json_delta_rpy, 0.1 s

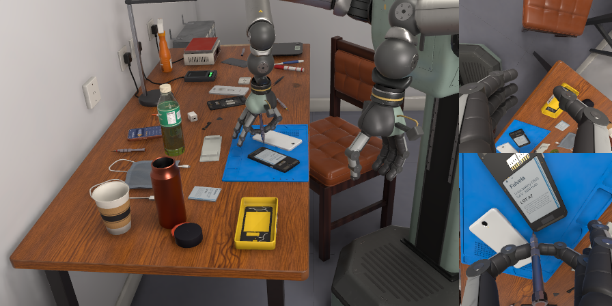R 450 -237 63, -1 -9 -100, 99 -11 0, 5, tips 0 -13 129, 23 81 144, 0 10 131, -23 81 144. L 473 291 216, 18 0 -98, 98 -2 18, 52, tips 0 36 145, 23 -34 146, 0 -34 146, -23 -34 146. Base. Camera 1056 971 770, -33 -80 -49, -90 42 -8

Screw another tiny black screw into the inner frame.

{"right": {"position": {"x": -0.6, "y": 0.9, "z": 0.5}, "rotation": {"roll": 0.0, "pitch": 0.0, "yaw": 11.8}, "grip": 0.00}, "left": {"grip": 0.41}}
